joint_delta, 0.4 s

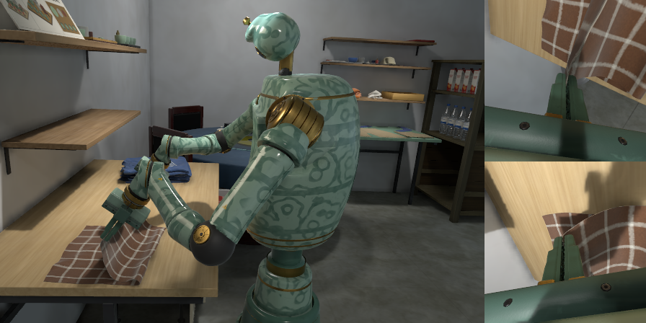R joints 45 39 -58 111 52 -94 -2, 520 -183 935, 58 1 -81, -81 1 -58, 2. L joints 38 29 -50 110 49 -104 -4, 514 149 934, 58 0 -82, -82 -1 -58, 2. Torso joints 388. Base. Camera 192 1056 1397, -3 -97 -26, -100 2 5

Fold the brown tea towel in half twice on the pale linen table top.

R499501500502500499501498 L499500500502501498502499 B534500499
